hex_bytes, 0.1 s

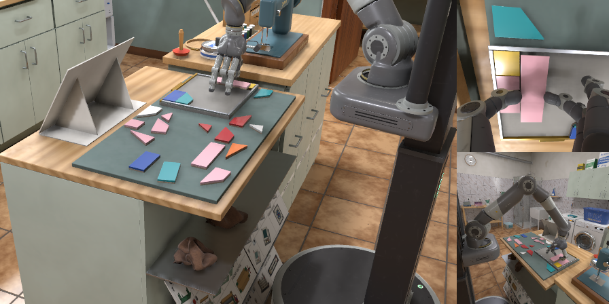R 42 699 1830, -2 100 -4, -37 -4 -93, 38, tips 0 -32 158, 30 100 174, 0 30 161, -30 100 174. Base. Camera 756, 2 48 88, 100 -5 0

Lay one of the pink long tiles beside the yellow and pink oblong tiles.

80D7FE822800800800D9C800800800800800800800800800800800800800800800
